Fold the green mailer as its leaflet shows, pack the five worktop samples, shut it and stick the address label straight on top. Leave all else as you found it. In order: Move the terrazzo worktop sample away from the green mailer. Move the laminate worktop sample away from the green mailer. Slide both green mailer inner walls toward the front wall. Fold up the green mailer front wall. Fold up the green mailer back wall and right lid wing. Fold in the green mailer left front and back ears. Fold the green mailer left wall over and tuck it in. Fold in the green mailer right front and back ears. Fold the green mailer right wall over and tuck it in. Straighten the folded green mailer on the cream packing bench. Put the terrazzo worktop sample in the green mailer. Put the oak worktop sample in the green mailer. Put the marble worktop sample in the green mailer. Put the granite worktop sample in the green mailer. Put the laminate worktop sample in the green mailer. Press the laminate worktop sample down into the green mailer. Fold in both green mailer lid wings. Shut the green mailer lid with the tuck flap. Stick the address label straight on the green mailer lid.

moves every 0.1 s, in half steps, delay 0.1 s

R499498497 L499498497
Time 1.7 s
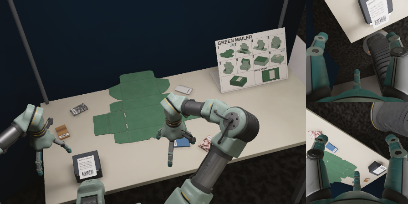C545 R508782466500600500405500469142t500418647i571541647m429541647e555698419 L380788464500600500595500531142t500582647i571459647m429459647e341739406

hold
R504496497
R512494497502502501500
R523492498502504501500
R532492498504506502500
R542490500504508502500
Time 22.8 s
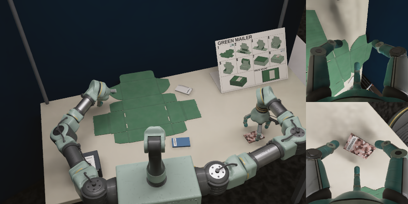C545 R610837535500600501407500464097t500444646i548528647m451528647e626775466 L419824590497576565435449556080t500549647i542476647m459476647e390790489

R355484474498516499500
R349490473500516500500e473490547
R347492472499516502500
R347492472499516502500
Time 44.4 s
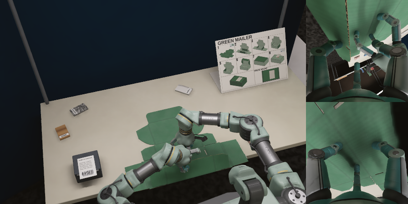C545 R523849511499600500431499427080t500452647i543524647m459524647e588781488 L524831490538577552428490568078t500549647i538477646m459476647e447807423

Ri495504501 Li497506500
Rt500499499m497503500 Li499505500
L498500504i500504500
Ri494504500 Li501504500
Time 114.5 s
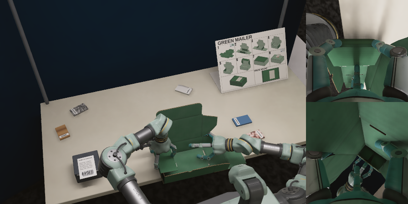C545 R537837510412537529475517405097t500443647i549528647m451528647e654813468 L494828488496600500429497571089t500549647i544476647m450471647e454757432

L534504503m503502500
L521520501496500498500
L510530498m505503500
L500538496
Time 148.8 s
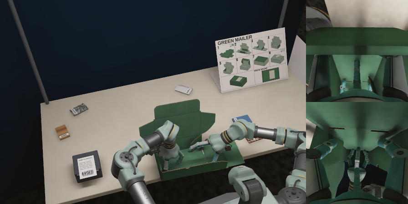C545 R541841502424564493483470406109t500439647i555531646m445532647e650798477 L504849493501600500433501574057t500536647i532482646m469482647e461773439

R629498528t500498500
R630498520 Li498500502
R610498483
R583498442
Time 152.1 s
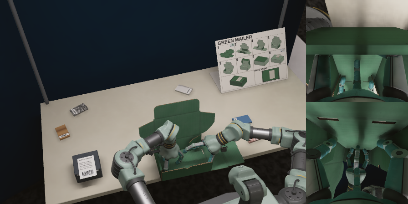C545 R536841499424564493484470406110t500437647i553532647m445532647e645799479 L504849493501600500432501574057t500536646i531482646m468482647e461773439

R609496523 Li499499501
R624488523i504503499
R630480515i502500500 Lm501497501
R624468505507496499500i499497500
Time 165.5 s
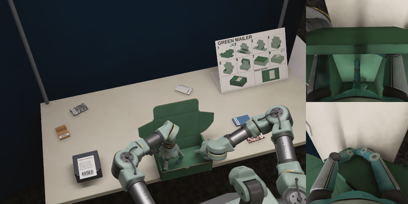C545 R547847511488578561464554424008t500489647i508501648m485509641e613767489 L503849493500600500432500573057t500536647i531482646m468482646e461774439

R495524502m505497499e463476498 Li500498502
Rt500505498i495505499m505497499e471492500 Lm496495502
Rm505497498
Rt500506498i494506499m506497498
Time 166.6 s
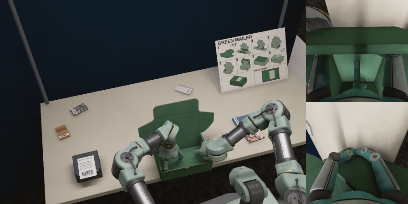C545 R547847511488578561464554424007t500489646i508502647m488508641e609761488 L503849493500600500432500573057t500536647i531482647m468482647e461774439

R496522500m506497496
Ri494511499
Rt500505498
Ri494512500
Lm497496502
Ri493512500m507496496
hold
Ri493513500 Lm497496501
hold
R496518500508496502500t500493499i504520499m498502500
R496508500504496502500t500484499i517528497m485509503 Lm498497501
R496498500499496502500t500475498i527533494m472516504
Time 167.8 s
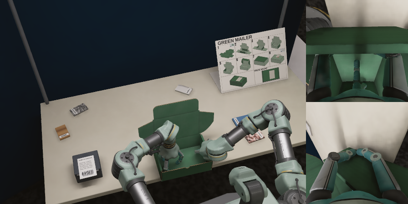C545 R547847511489579561465554424012t500486645i511507648m486508641e609761488 L503849493500600500432500573057t500536647i531482647m468481647e461774439

R498488499496496500500t500465499i533532492m466520505
R500476496488498497500t500475501i534530494m476513503
R503460488476500495500t500487501i532525495m489506501e516462490
R505450485466500493500t500498501i526517497m500499500 Lm498498501
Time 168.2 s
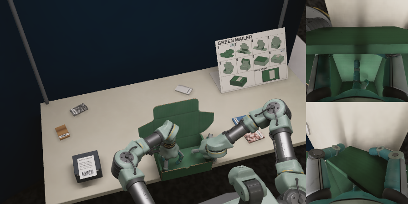C545 R546844511488582556467550420085t500452645i537533640m454527646e612757487 L503849493501600500432501573057t500536647i531481647m468481647e461773439

R502440486460500492500t500501501i516508499m504498500
R501438485458500491500i495487507m504498500 Li501498501
R499442484455500492500i486483508 Lm498499501
R499448484455500492500i485482507
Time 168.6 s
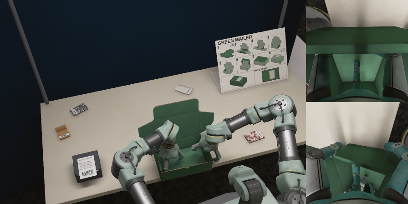C545 R547835508493593536468532411094t500452647i554539642m457525646e615750485 L503849493500600500432500574057t500536647i532482647m468481647e461773439

R499454484455500492500i491489503
R492458483458500491500
R482462482462500491500 Lm498499501
R471474482472498493500
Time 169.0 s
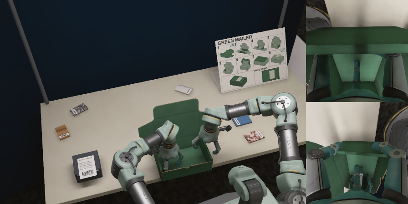C545 R547828505498599511469510405082t500452647i543525646m457525646e612748484 L504849493501600500432500574057t500536647i532482646m468481647e461773439

R467494485484498497500
R472512489 Li501498502m498500501
R483524494
R492528498
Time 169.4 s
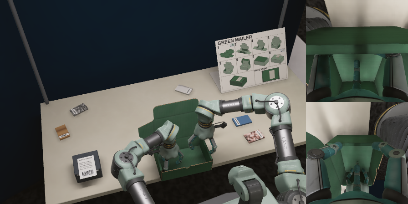C545 R542827502500600501470501405082t500452647i542525646m457525646e607749485 L503849493501600500432500574057t500536647i532482646m468481647e461773439

R498530499
R500530500i499499501
R502530501 Lt500500499
hold
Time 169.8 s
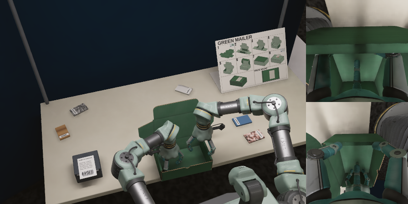C545 R541829502501600501470501405082t500451646i543525645m457525646e606750485 L504849493500600500432500574057t500537647i531483646m468482647e461774439

R504528502499500502500i498499502 Lm499499501
Ri498499503
Lt500500501
R504524502 L501516498i502496502
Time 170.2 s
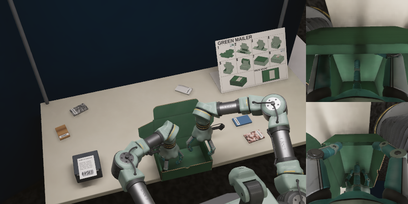C545 R541829502501600501470501405082t500452646i543525645m457525646e605750485 L504849493501600500432500574057t500537646i531483646m468482647e461774439

R506502505i497499503 L502506501500496500500
R514476509500498504500t500500501 L505494504500490500500m500499501
R540462519499496515500 L511484510502484501500
R569452528499496526500 L523476513502476501500
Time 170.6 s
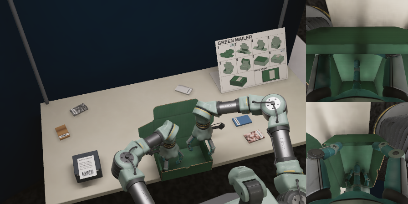C545 R543826504500600499471499404081t500452647i541524648m457525646e609749484 L504848494501600499429501570059t500536647i533481648m468481647e462773440

R597464533496498536500i501500499 L541476515502466501500i499498500m500501499
R613482538496500540500 L558482518502456501500i498502499m501501499
R618498540495500544500e657554473 L568492521500452500500
R617506547493500543500i501500499 L567498523500450500500i499503499
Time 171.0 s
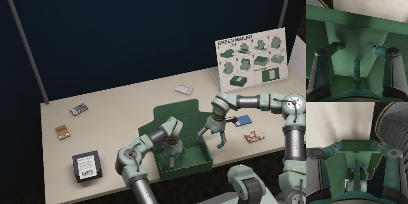C545 R557822509480598497473492404081t500452647i541524647m458525646e636754481 L511845497500600500417500556058t500536647i532480648m469482647e469773443

R610506552494500541500 L561498520500452500500
R597504557495500538500 L553498519500458500500
R566502542496500527500 L535498510501472498500
L516498503
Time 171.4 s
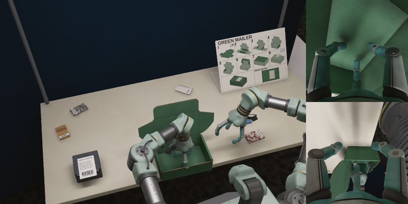C545 R575823519457590494476482405081t500452647i542524647m458525646e654763475 L521845501500600500405500531057t500536647i532482647m469482647e478774447

R509498504500500504500
hold
hold
hold
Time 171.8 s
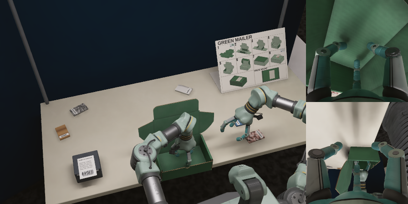C545 R578823520454588493477481405081t500452647i542524647m458525646e655764474 L522846501501600500404501528057t500536647i532482647m469482647e478774447

hold
hold
R498496495
hold
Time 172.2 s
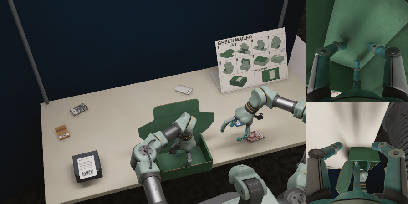C545 R578823520454588493477481405081t500452647i542524647m458525646e655764474 L523846501501600500404501528057t500536647i532482647m469482647e478774447

hold
hold
R487498541 Lt500504500i503498500m497498500
R473498580 L499500497t500512500i510494500m489494500
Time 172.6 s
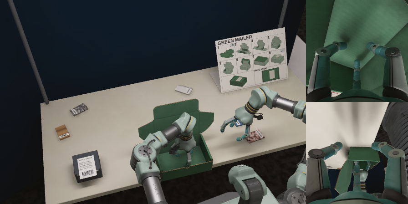C545 R578823521454588493477481405081t500452647i542524647m458525646e654764475 L523845501501600500404501528058t500537647i532482647m468482647e478774447

R449498593 L499510497t500520500i517490500m482490500
R432496574 L498522499t500525500i522487500m478487500
R426496534 L499530497t500521499i520489499m480489499
R432496499 L500530496t500513499m487493499
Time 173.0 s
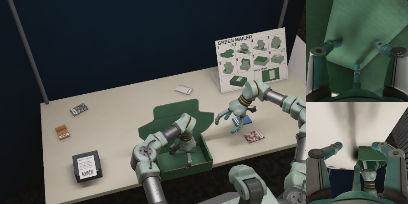C545 R569823535454588493477480405081t500452647i542524647m458524646e638765483 L522848502501600500404501528101t500560647i550471648m450471647e479776447

R458494471 L500520496i506496499
R482496454 Lt500504500i503497500m496497500
R497498445500500500500 L500518496t500502500
R501498443m495505500 Li501497501
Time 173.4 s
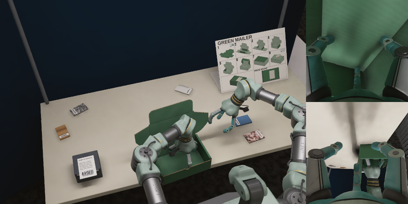C545 R564823531453588494476480405078t500452647i542524647m462521646e639764482 L523849501501600500404501527121t500570646i560468646m441467646e479777447

R500496445m497502500 Lt500499500i501496501m498497500
R497496445m499500500
R489496448
R482496449e507488494
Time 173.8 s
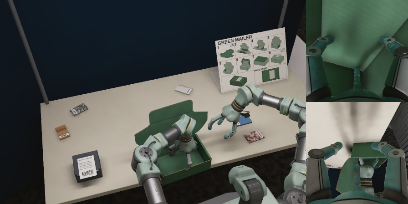C545 R563823521454588493477481405081t500452647i542524647m458524646e645764480 L522849502501600500404501527121t500569646i560466647m441465646e479777447

R471498453 Lt500500501
R465500457 Li501497500
R460502463
R460502472
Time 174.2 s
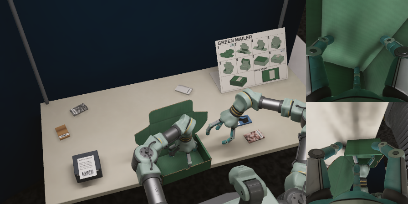C545 R559823514454588494476481405081t500452647i542524647m458524646e644762480 L522849502501600500404501527122t500569647i560466647m440465647e479777447

R467500480 Li501496500
hold
R491498496
R498498499
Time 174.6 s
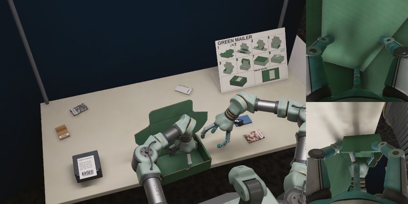C545 R554823511454588493476481405081t500452647i542524647m458524646e642762481 L522849502500600500404500528122t500569647i560466647m440465646e479777447

R523492502
R555486506 L500518496502500501500
R590478512 L495508497508500502500m499500500
R607476513 L490496502516500503500
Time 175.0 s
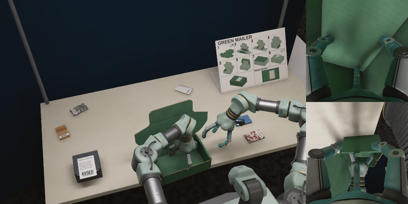C545 R561821512453588493476481405081t500452647i542524647m458524646e648762478 L522849502500600500404500528122t500568647i560465646m440464646e479777447

R603478511 L482486509521500503500
R583480506 L479478517522500504500m501501500
R550486502 L477480534i498502501
L479486545510498502500i497503501
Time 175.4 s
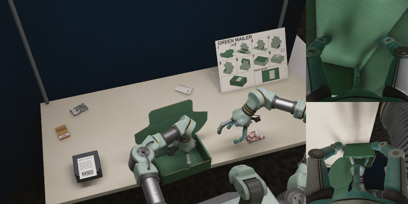C545 R576819514453588493476480405081t500452647i542524647m458524646e658762472 L520847504498600509404496527124t500568647i561461646m440465646e475775446

L482494551i498504500
L484498552502498501500
L484498552502498501500
R499496497 L483496550502496501500
